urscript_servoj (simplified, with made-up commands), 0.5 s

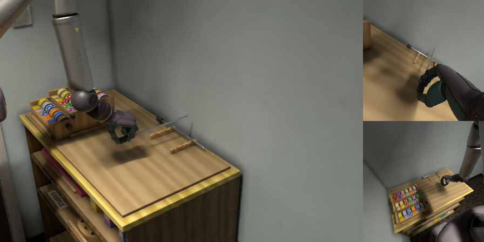R joints 25 54 -9 119 -47 -42 26, 469 -147 88, 10 13 -99, 99 -5 9, 20, tips 14 27 124, 25 62 126, 6 62 125, -10 43 56, -21 39 54. Torso joints 721. Base. Camera -114 -1224 784, 54 70 -46, 79 -61 0
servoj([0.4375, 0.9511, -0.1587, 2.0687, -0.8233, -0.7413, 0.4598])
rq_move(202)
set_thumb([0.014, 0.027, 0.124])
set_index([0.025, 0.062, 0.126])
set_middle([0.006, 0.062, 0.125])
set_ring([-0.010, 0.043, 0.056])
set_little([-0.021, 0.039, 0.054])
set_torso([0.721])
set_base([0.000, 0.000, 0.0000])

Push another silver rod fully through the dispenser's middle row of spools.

servoj([0.5453, 0.9819, -0.1995, 1.8666, -1.4659, -0.8302, 0.6081])
rq_move(242)
set_thumb([0.017, 0.042, 0.120])
set_index([0.023, 0.053, 0.123])
set_middle([0.006, 0.057, 0.123])
set_ring([-0.010, 0.044, 0.056])
set_little([-0.020, 0.039, 0.054])
set_torso([0.720])
